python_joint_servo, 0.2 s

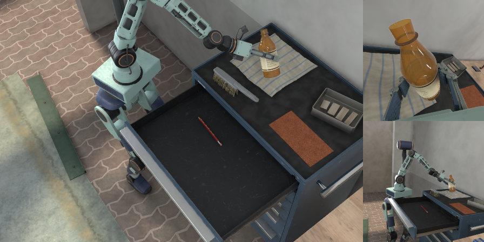R joints -63 21 -45 113 117 28 24, 609 335 1197, 68 57 -46, 72 -39 58, 69. Torso joints 402. Camera 1181 -871 2607, -40 42 -82, 79 61 -7
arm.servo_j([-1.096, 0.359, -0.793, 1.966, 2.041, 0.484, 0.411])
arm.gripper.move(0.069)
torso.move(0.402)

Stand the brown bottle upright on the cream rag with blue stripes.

arm.servo_j([-1.069, 0.384, -0.712, 1.921, 2.002, 0.463, 0.625])
arm.gripper.move(0.063)
